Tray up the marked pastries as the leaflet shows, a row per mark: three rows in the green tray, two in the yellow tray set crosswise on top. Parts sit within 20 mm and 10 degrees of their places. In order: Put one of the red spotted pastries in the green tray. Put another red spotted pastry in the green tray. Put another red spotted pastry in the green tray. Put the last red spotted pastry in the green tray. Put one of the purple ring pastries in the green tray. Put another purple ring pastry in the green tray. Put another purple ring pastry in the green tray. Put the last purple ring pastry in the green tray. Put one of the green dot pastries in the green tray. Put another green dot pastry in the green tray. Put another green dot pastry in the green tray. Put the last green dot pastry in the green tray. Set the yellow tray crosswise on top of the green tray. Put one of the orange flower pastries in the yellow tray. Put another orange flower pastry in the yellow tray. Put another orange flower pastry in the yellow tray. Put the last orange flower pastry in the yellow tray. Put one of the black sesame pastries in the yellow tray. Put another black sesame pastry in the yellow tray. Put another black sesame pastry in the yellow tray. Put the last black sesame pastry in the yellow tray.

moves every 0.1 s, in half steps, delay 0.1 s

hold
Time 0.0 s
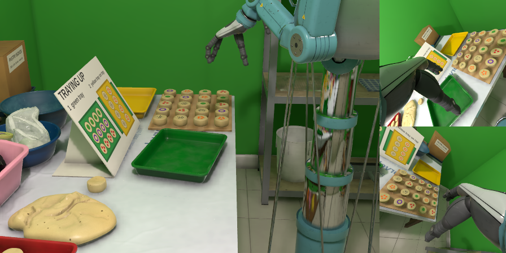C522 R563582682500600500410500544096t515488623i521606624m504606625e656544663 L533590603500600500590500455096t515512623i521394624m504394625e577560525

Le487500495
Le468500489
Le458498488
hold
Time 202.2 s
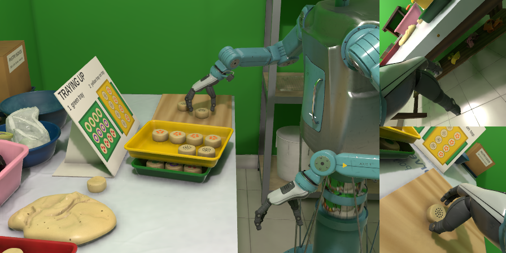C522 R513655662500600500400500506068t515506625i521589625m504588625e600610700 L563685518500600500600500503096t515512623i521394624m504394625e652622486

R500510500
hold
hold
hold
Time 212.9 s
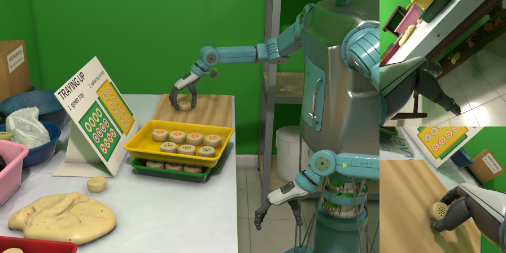C522 R496657682500600500401500485050t515512624i521577626m504577626e591607700 L563685518500600500600500503096t515512623i521394624m504394625e652622486

R500486500t501510499m500497499
R498462499t500509499i500494499m500495499
R496436492500498500500m500494499
R496414482500496500500t500508499
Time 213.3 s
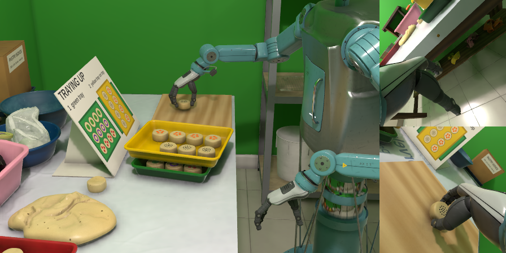C522 R496650681500600500401500485045t515516624i521577625m504576625e590604701 L563685518500600500600500503096t515512623i521394624m504394625e652622486

R491414459500494500500
R485430433500492500500
R480456411500490500500
R477480401500490500500
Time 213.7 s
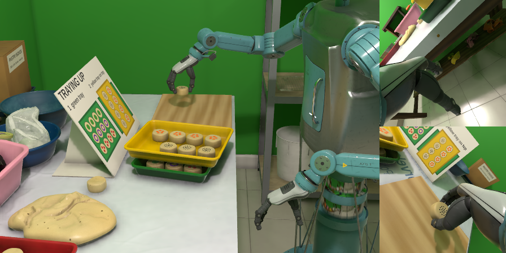C522 R493635668499600500402499480044t516517624i521575625m504575625e582603699 L563685518500600500600500503096t515512623i521394624m504394625e652622486

R476494397498492499500t500509499i500495500m500495499
R477498395498492499500
R477500395500490500500
R476500397500490500500
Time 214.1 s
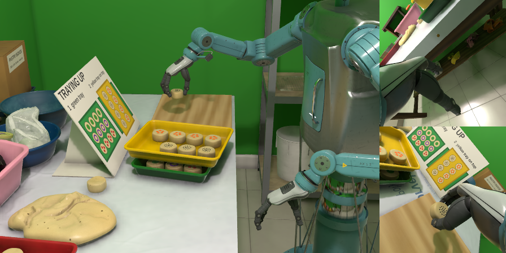C522 R488634649500600500403500474042t515517624i521574625m504574625e570608688 L563685518500600500600500503096t515512623i521394624m504394625e652622486

R474500396500490500500
R475500394500490500500
R477500395499490502500
R476498397499490502500
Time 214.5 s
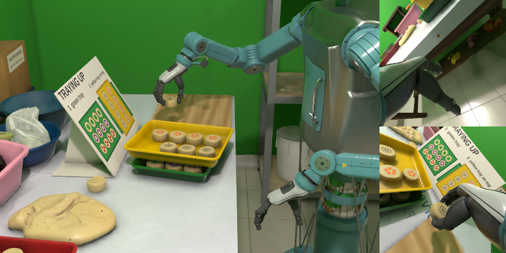C522 R483634626500600500406500467042t515518624i521574625m504574625e559610673 L563685518500600500600500503096t515512623i521394624m504394625e652622486

R476498397500490500500
R476500397500490500500t500509499i500495499m500495499
R477500395499490502500
R477500395499492502500
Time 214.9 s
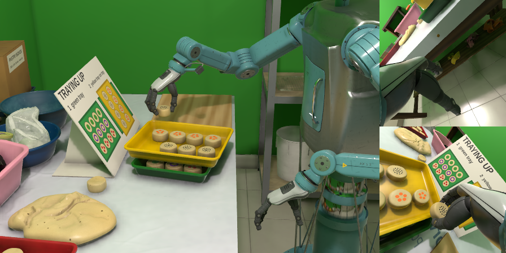C522 R477634601500600500409500459041t515518624i521573625m504574625e550609657 L563685518500600500600500503096t515512623i521394624m504394625e652622486

R476500397499492502500
R476502397499492502500
R478506404500492500500
R482508418500494500500
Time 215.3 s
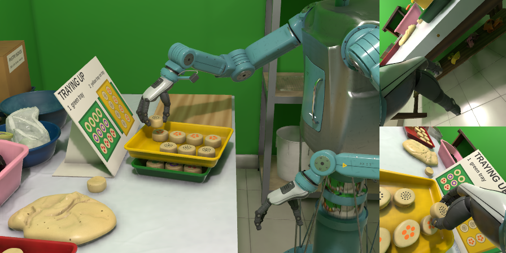C522 R473635581500600500411500454040t515518624i521573625m504573625e545604639 L563685518500600500600500503096t515512623i521394624m504394625e652622486

R487510439
R491512463
R495510484
hold
